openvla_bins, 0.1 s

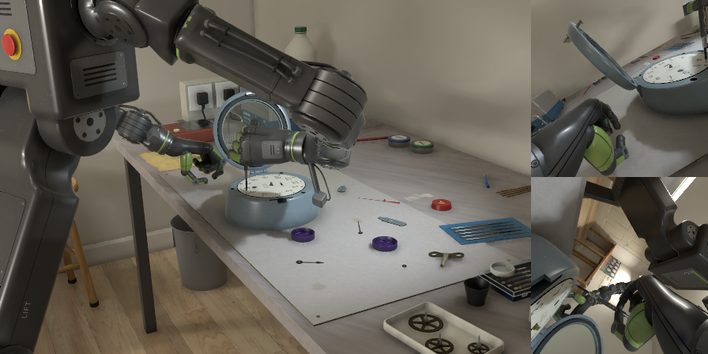R -47 -63 1370, -40 -21 89, -91 15 -38, 0, tips 18 36 106, 19 53 108, 7 46 63, -10 43 56, -22 42 51. L -129 13 1584, 40 89 22, -86 45 -23, 3, tips 17 -34 107, 18 -60 107, 6 -43 74, -10 -40 66, -21 -39 59. Base. Camera 554, -4 -94 -33

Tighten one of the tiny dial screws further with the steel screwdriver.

128 128 128 128 128 128 0 128 128 128 128 128 128 128 128 128 128 128 128 128 128 128 128 128 128 128 128 128 8 128 128 128 128 128 128 128 128 128 128 128 128 128 128 128 128 128 128
